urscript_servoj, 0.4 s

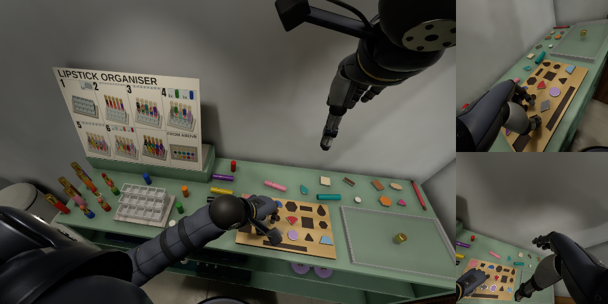R joints 147 19 -114 116 100 -67 91, 441 -14 415, 0 0 -100, 100 0 0, 96, tips 15 -12 123, 21 106 124, 4 106 125, -13 107 122, -28 104 102. L joints 0 17 -36 127 8 -76 33, 385 24 49, -5 -25 -97, -97 26 -2, 14, tips 15 -27 124, 16 -67 125, 7 -44 68, -10 -41 59, -22 -41 53. Torso joints 753. Base. Camera 122 31 642, 60 27 -75, 41 -91 0
servoj([2.5631, 0.3281, -1.9939, 2.0177, 1.7530, -1.1624, 1.5816]) # right
rq_move(0) # right
set_thumb([0.015, -0.012, 0.123]) # right
set_index([0.021, 0.106, 0.124]) # right
set_middle([0.004, 0.106, 0.125]) # right
set_ring([-0.013, 0.107, 0.122]) # right
set_little([-0.028, 0.104, 0.102]) # right
servoj([-0.0047, 0.2914, -0.6224, 2.2121, 0.1409, -1.3225, 0.5704]) # left
rq_move(219) # left
set_thumb([0.015, -0.027, 0.124]) # left
set_index([0.016, -0.067, 0.125]) # left
set_middle([0.007, -0.044, 0.068]) # left
set_ring([-0.010, -0.041, 0.059]) # left
set_little([-0.022, -0.041, 0.053]) # left
set_torso([0.753])
set_base([0.000, 0.000, 0.0000])

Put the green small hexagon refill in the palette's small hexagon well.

servoj([2.5631, 0.3295, -1.9943, 2.0184, 1.7526, -1.1621, 1.5811]) # right
servoj([-0.1825, 0.4589, -0.4706, 2.3645, 0.1058, -1.2368, 0.6196]) # left
rq_move(214) # left
set_thumb([0.015, -0.025, 0.124]) # left
set_index([0.016, -0.068, 0.125]) # left
set_middle([0.006, -0.044, 0.074]) # left
set_ring([-0.010, -0.041, 0.062]) # left
set_little([-0.022, -0.040, 0.057]) # left
set_base([0.000, 0.000, -0.0005])
